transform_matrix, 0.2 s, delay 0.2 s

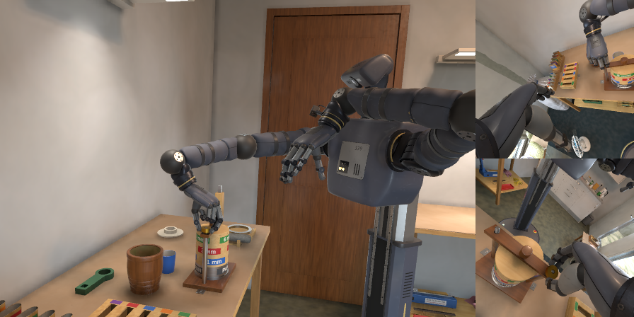R 576 -86 191, 0 0 -100, -85 53 0, 24, tips 15 26 125, 24 65 126, 7 66 126, -10 40 66, -21 39 59. L 401 144 382, 0 0 -100, -100 0 0, 96, tips 15 12 123, 21 -106 124, 4 -106 125, -13 -107 122, -28 -104 102. Base. Camera 914 846 528, -42 -90 -12, -91 42 4
right matrix: -0.531 -0.848 0.005 0.576 -0.848 0.531 0.001 -0.086 -0.004 -0.003 -1.000 0.191; gripper: 0.024; thumb: 0.015 0.026 0.125; index: 0.024 0.065 0.126; middle: 0.007 0.066 0.126; ring: -0.010 0.040 0.066; little: -0.021 0.039 0.059
left matrix: 0.001 -1.000 0.001 0.401 -1.000 -0.001 -0.001 0.144 0.001 -0.001 -1.000 0.382; gripper: 0.096; thumb: 0.015 0.012 0.123; index: 0.021 -0.106 0.124; middle: 0.004 -0.106 0.125; ring: -0.013 -0.107 0.122; little: -0.028 -0.104 0.102
base: 0.000 0.000 0.000

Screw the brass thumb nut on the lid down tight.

right matrix: -0.956 -0.293 0.003 0.576 -0.293 0.956 0.002 -0.088 -0.004 0.001 -1.000 0.190; gripper: 0.007; thumb: 0.018 0.056 0.113; index: 0.022 0.052 0.121; middle: 0.005 0.053 0.119; ring: -0.010 0.040 0.062; little: -0.020 0.039 0.056
left matrix: 0.001 -1.000 0.002 0.401 -1.000 -0.001 -0.001 0.144 0.001 -0.002 -1.000 0.382
